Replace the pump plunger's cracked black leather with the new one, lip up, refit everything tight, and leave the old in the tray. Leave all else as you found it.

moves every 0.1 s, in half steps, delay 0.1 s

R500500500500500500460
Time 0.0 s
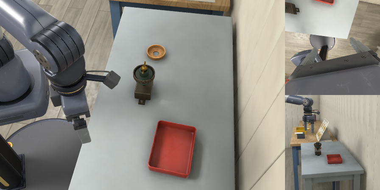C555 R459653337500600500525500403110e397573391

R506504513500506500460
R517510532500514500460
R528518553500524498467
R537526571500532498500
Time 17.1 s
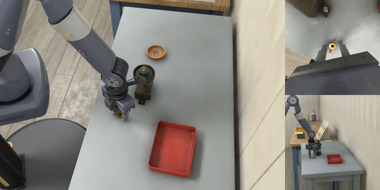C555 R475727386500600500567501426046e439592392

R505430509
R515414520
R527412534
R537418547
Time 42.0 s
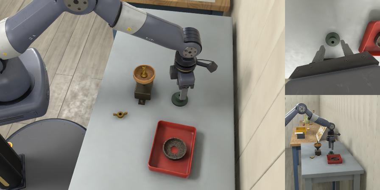C555 R528716402500600500506500400053e457611402

R498538500502512500500
R498526500
R498512498
hold
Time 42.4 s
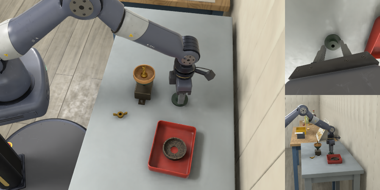C555 R528724402500600500499500400048e460615402

hold
R498498500500500500460
R498500500500500500460
R498500500500500500460
R498498498500500498461
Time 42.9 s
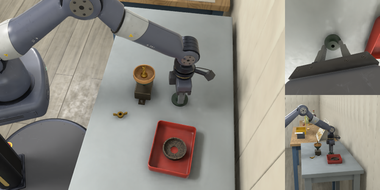C555 R528724402500600500499500400044e460615402

hold
R498498500500500500500
hold
hold
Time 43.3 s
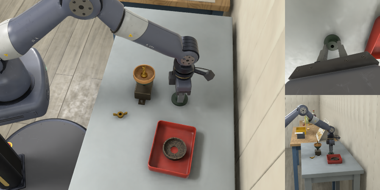C555 R528724402500600500499500400033e460614402

R498472500
R496444501
R490418501
R482402505
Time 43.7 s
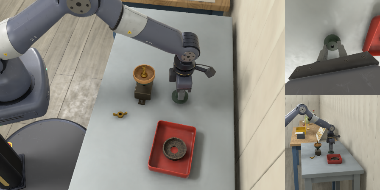C555 R528718402500600500499500400033e457611402

R471394508
R457398512
R444412518
R432424522
